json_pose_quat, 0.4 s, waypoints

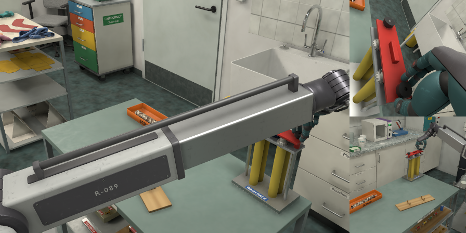R 854 77 274, 1 1 -100, 38 92 1, 30, tips 15 25 122, 24 70 123, 6 70 123, -8 32 78, -18 32 70. Base. Camera 147 -568 818, 37 79 -49, 91 -41 2
{"arm": {"position": [0.854, 0.077, 0.274], "rotation": [0.004, 0.194, 0.981, 0.003], "gripper": 0.030, "thumb": [0.015, 0.025, 0.122], "index": [0.024, 0.070, 0.123], "middle": [0.006, 0.070, 0.123], "ring": [-0.008, 0.032, 0.078], "little": [-0.018, 0.032, 0.070]}, "base": [0.000, 0.000, 0.000]}

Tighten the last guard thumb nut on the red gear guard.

{"arm": {"position": [0.854, 0.078, 0.273], "rotation": [0.005, 0.333, 0.943, 0.002], "gripper": 0.006, "thumb": [0.015, 0.031, 0.121], "index": [0.024, 0.063, 0.123], "middle": [0.006, 0.061, 0.123], "ring": [-0.008, 0.032, 0.077]}}
